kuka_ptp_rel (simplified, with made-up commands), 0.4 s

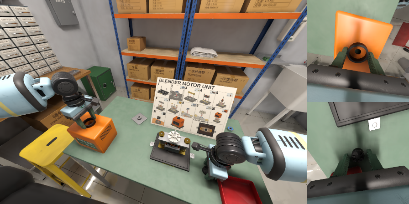R joints 113 44 -113 122 75 -70 -3, 387 -187 819, 0 0 -100, 100 -10 0, 48. L joints 120 73 -96 113 91 -89 -57, 438 389 953, 0 0 -100, -99 12 0, 54. Torso joints 426. Base. Head 12 40. Camera 187 17 1345, 75 15 -64, 20 -98 0

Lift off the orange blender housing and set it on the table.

L: PTP_REL {A1 -0.20, A2 -0.03, A3 -0.06, A4 0.00, A5 -0.14, A6 0.22, A7 0.03}
L: GRIP(72.5)
